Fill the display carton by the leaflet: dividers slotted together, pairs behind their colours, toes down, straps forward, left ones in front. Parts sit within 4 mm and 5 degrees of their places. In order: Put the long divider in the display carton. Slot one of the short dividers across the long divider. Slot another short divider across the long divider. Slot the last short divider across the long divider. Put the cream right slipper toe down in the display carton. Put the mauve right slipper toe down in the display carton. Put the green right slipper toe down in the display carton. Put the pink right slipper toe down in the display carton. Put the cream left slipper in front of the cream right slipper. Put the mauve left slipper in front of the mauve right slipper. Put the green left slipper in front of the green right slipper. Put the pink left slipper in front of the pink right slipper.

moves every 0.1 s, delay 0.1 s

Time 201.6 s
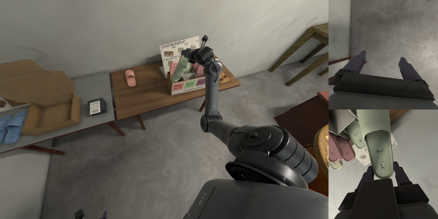C561 R539614425477548585403478486059e565640309 L412685199465593513591530529094e499648137 E451560

R530492526510488479500e535484515
R526495522506493488500
R520496517502497496500
R510499509
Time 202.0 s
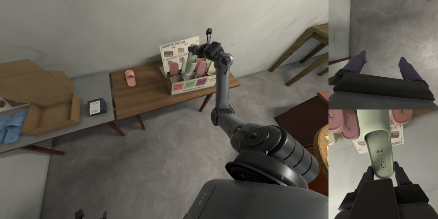C561 R550612435476544586404500474059e576633315 L412685199465593513591530529094e499648137 E451560

R503499503
hold
hold
hold
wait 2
